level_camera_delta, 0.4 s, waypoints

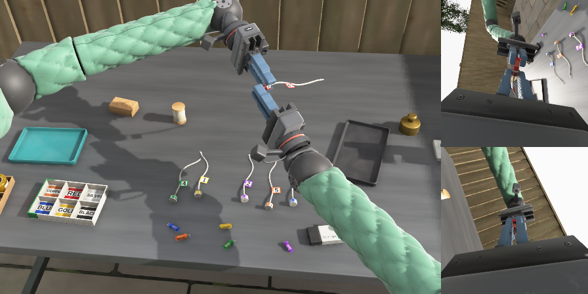R 53 671 843, -45 -33 83, 17 -94 -29, 9. L 74 667 871, 44 33 -83, -15 94 29, 16. Camera 894, -3 70 71, 100 4 0

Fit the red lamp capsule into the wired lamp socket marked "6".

R498500499500500500492 L499500499500500500484
